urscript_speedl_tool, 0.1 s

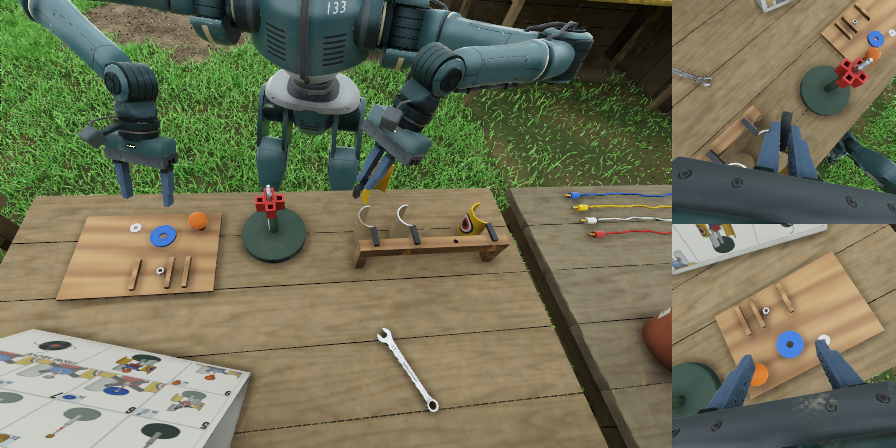R -327 529 387, -8 88 -46, -98 0 18, 74. L 101 438 385, -36 88 -30, -62 1 78, 11. Base. Camera 1462, 8 84 54, 100 -10 0

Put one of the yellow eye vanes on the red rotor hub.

speedl(in_tool([0.000, 0.000, 0.000, 0.00, 0.00, 0.00]), a=5) # right
rq_move(84) # right
speedl(in_tool([0.117, 0.126, 0.109, -0.31, -0.02, 0.62]), a=5) # left
rq_move(254) # left
set_base([0.000, 0.000, 0.00])
